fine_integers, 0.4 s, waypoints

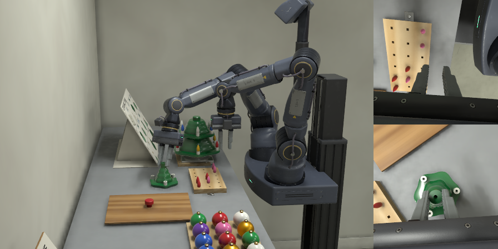R 548 186 932, 20 35 -91, 87 -50 0, 21. L 306 154 985, 0 0 -100, -100 -1 0, 24. Base. Camera 605 1850 1524, -8 -96 -26, -100 9 0
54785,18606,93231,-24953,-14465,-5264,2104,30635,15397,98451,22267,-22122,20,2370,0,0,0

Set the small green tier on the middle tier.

54791,18529,94425,-24952,-14465,-5272,0,30637,15391,98448,22267,-22123,14,2370,-1,0,1
